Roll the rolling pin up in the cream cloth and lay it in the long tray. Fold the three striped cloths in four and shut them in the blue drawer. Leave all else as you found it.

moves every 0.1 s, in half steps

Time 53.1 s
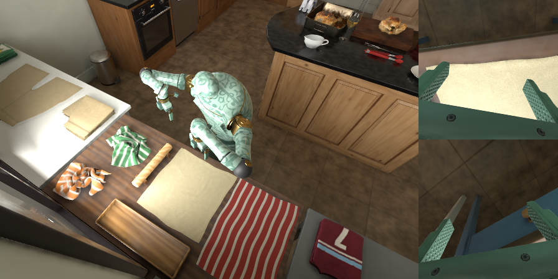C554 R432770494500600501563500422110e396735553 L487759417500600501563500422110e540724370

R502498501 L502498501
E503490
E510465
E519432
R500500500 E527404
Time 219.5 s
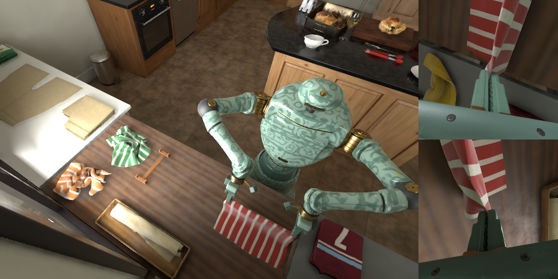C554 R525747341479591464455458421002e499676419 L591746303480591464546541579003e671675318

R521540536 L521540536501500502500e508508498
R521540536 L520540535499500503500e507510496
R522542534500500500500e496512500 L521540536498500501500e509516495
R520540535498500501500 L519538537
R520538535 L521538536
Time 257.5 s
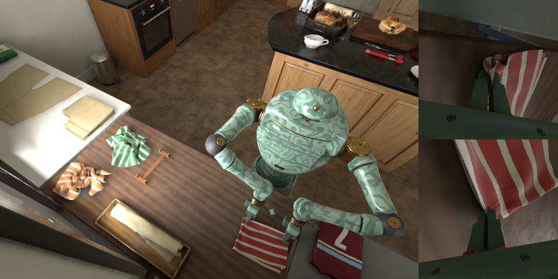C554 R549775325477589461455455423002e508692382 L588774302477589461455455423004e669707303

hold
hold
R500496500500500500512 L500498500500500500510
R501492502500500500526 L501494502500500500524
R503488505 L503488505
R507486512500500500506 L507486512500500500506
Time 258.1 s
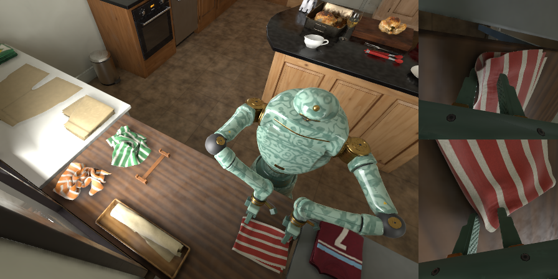C554 R549774326477589461455455423028e508691382 L589773303477589461455455423028e669706303

R512488521 L512486521
R517488529 L516486528
R521482536 L520482535
R521478536500500500504 L521476536500500500504
R515478526502502496500 L515478526502508496500
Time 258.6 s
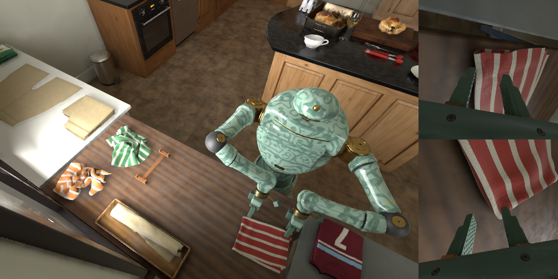C554 R553769333477589461455454423038e508687382 L593769310477589461455455423038e671704303

R505480513505506493500 L506480510504514491503
R500478507508510491500 L502478499505522485500
R495474507511514487506 L502476499508526482503
R494470510511514487500 L504474500508530482500
R493470511511514487500 L505472501508530482500e497464502
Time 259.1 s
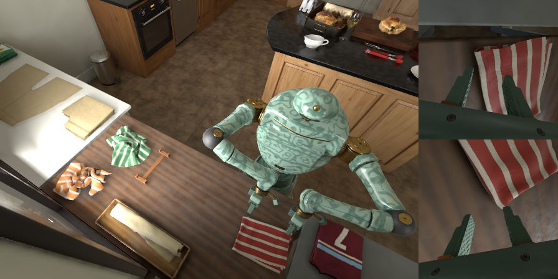C554 R553763336483594469444465425044e504685386 L594763311481594470435466432044e672698303

R493472511507520489500 L506472499504530484500
R491472512505526488504 L508472498503532485504
R487474514501528490500 L510474497500532488500
R483472514499532491500 L508474498499532491500
R481472515499534491500 L508474498499534491500
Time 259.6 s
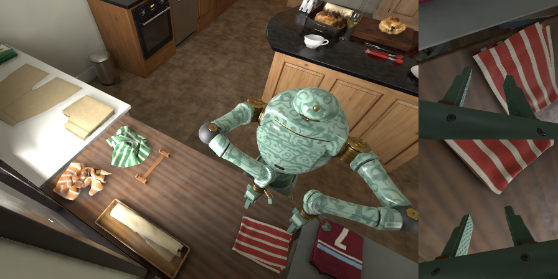C554 R551756339486596476427474437048e500683391 L596756311486596477416476451048e674690304

R476472518499534491503 L510474497499534491504
R473474520499534491500 L511474496499534491500
R472474523499534491500 L512472497498534489500
R470474524499534491500 L514472496498534489500
R468472525499534491504 L513474495499534491503
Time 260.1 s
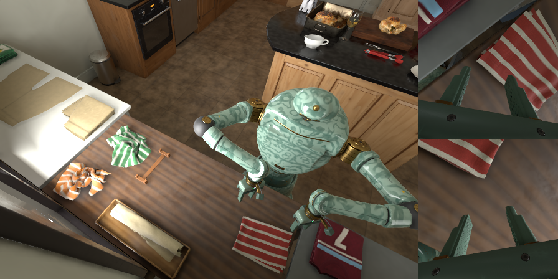C554 R543749344487597480408481467051e494682399 L599749310487597481403484484052e677685306

R463472528499534491500 L515474494499534491500
R460474527499534491500 L518474495498534492500
R459476528499534491500 L518474495498532492500
R456476532499534491504 L518474495499534491504
R453474534499534491500 L519474494498534489500
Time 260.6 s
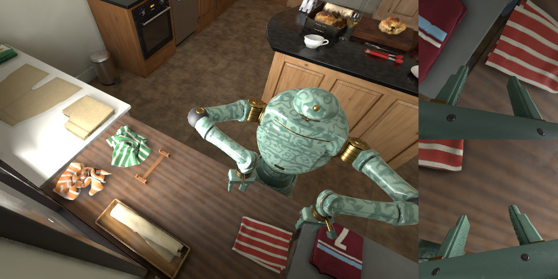C554 R532742352490598483401489498059e487682413 L604742308489598484402491515059e682681308

R454476533500532493500 L520476495499532491500
R465482527501524495500 L517480497500524493500
R476488518500516496500 L512486497500516496500
R487494510499508498500 L505494497499508498500
L500498500499504498500
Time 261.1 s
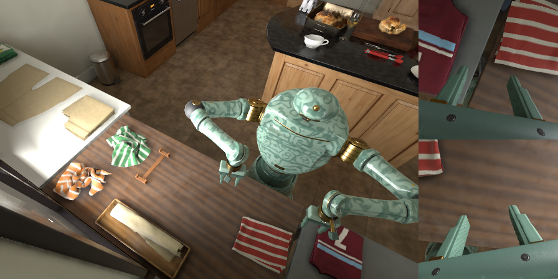C554 R524738358492598484402495517059e483682423 L607738307491599485406497534059e685678309

hold
hold
hold
B500497500
B500493500
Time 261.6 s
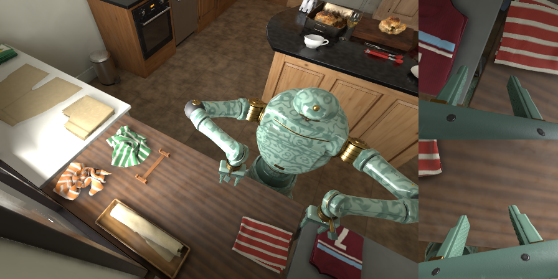C554 R524738358491598485402494517059e483682423 L607738307491599485406497535059e684678309

B500488500
B500483500
B500477500
B499472500
B499468500
